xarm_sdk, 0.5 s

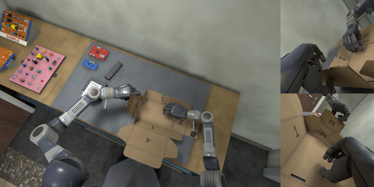R 533 -48 897, 0 51 -86, 1 86 51, 19, tips 15 31 124, 21 65 125, 4 65 125, -12 65 122, -28 67 109. L 532 162 985, 30 -50 -81, -41 70 -58, 28, tips 15 -17 107, 16 -75 108, 6 -45 75, -10 -40 66, -21 -39 60. Base. Camera 196 -1 1949, 35 14 -93, 37 -93 0
right.set_servo_cartesian([533.0, -47.5, 896.7, 149.7, -0.1, 179.5])
right.set_gripper_position(171)
right.move_thumb(15.3, 30.6, 123.6)
right.move_index(20.8, 65.0, 125.1)
right.move_middle(4.0, 64.8, 125.4)
right.move_ring(-12.4, 65.3, 121.8)
right.move_little(-27.9, 67.1, 109.1)
left.set_servo_cartesian([532.3, 161.8, 985.2, -144.4, 0.3, -149.1])
left.set_gripper_position(249)
left.move_thumb(15.1, -16.8, 106.8)
left.move_index(16.4, -75.4, 107.6)
left.move_middle(6.0, -44.5, 75.3)
left.move_ring(-9.8, -40.4, 65.9)
left.move_little(-21.5, -39.0, 59.7)
base.move(0.0, 0.0, 0.0)

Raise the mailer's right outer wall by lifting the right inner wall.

right.set_servo_cartesian([532.8, -48.7, 884.5, 150.0, -0.3, 179.5])
right.set_gripper_position(427)
right.move_thumb(12.4, 1.9, 125.0)
right.move_index(20.7, 65.1, 125.1)
right.move_middle(4.1, 64.5, 125.8)
right.move_ring(-12.4, 65.5, 121.8)
right.move_little(-27.8, 66.9, 109.0)
left.set_servo_cartesian([535.1, 75.8, 997.6, -146.9, 0.0, -150.5])
left.set_gripper_position(213)
left.move_thumb(17.8, -20.3, 105.7)
left.move_index(16.3, -74.8, 107.5)
left.move_middle(6.5, -43.7, 73.8)
left.move_ring(-9.8, -40.4, 65.8)
left.move_little(-20.9, -39.0, 58.9)
base.move(0.0, -0.1, 0.0)
